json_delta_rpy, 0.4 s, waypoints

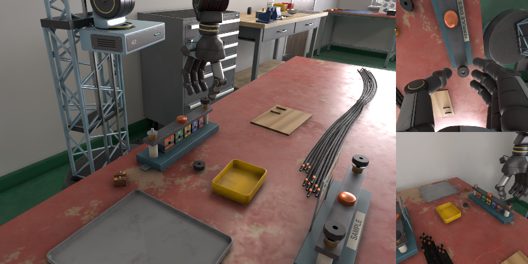R 532 -237 150, -4 2 -100, -87 50 4, 45, tips 0 -35 175, 30 32 178, 0 33 178, -30 32 178. Camera 812 -1107 477, -29 84 -47, 94 34 3

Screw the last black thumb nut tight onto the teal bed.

{"arm": {"position": {"x": 17.6, "y": -65.2, "z": -4.7}, "rotation": {"roll": 0.1, "pitch": 0.1, "yaw": 39.8}, "thumb": {"thumb_x": 0.0, "thumb_y": 0.1, "thumb_z": 0.1}, "index": {"index_x": 0.0, "index_y": -0.6, "index_z": -0.2}, "middle": {"middle_x": 0.0, "middle_y": -0.2, "middle_z": 0.1}, "ring": {"ring_x": 0.0, "ring_y": 0.3, "ring_z": -0.1}}}
